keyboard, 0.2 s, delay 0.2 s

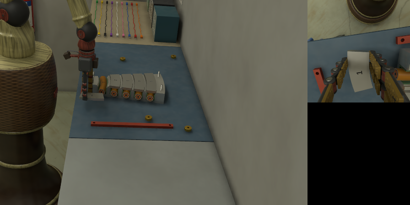R -209 858 1462, 0 100 0, 2 0 100, 46. Base. Camera 935, 5 51 86, 100 -10 0

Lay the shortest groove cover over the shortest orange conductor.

> d1 r13 w3 q8 x11
